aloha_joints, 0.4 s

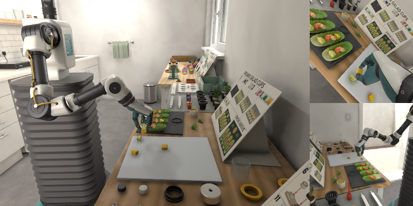R joints 9 31 109 33 -75 1, 482 -348 64, 0 0 -100, 99 16 0, 7, tips 15 30 124, 16 60 125, 7 45 63, -10 43 56, -22 42 51. Torso joints 347. Base. Camera 532 -1114 434, 0 95 -32, 100 -1 -2
[0.151, 0.539, 1.896, 0.574, -1.316, 0.017, 0.08, 0.015, 0.030, 0.124, 0.016, 0.060, 0.125, 0.007, 0.045, 0.063, -0.010, 0.043, 0.056, -0.022, 0.042, 0.051, 0.347, 0.000, 0.000, 0.000]

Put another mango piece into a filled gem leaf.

[0.271, 0.144, 1.805, -0.129, -1.455, 0.436, 0.00, 0.016, 0.040, 0.122, 0.017, 0.050, 0.122, 0.007, 0.045, 0.063, -0.011, 0.042, 0.057, -0.022, 0.042, 0.051, 0.347, 0.000, 0.000, 0.000]
